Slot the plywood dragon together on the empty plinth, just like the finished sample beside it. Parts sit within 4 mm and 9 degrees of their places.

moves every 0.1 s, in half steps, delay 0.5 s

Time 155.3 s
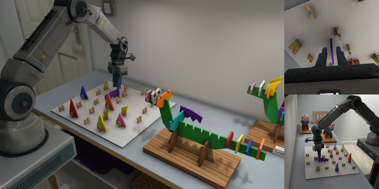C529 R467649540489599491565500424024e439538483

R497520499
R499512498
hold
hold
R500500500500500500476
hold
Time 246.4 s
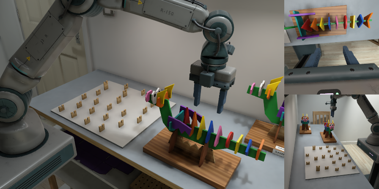C529 R549597403500600501580500440060e465521422

hold
hold
hold
hold
hold
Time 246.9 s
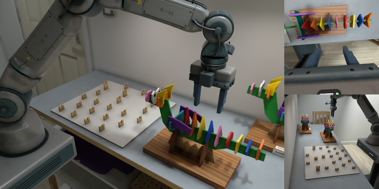C529 R549597403500600500580500440060e465521422

hold
hold
hold
hold
hold
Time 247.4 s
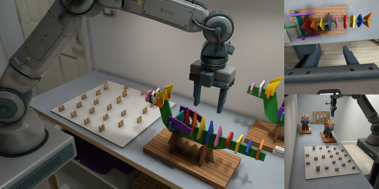C529 R549597403500600500580500440060e465521422

done
